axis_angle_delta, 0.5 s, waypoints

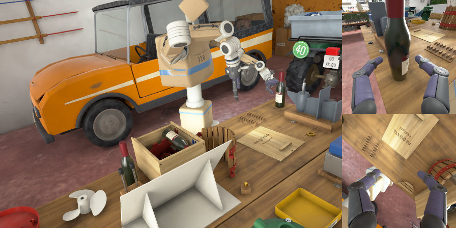R 372 -301 292, 6 21 -98, 14 -97 -20, 86, tips 0 -52 146, 0 51 147. L 511 224 100, 48 -85 -24, -87 -49 0, 74, tips 0 46 146, 0 -45 146. Base. Camera 650 -1409 730, -47 78 -42, 88 46 -14

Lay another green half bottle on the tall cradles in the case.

right position: 0.0 0.0 0.0; rotation: -0.05 -1.00 -0.02 0.1; gripper: 8.6; thumb: 0.0 0.0 0.0; index: 0.0 0.0 0.1
left position: 1.1 -1.9 -0.6; rotation: 0.98 -0.06 0.19 0.5; gripper: 7.4; thumb: 0.0 -0.1 0.0; index: 0.0 -0.1 0.0
base: 0.0 0.0 0.0
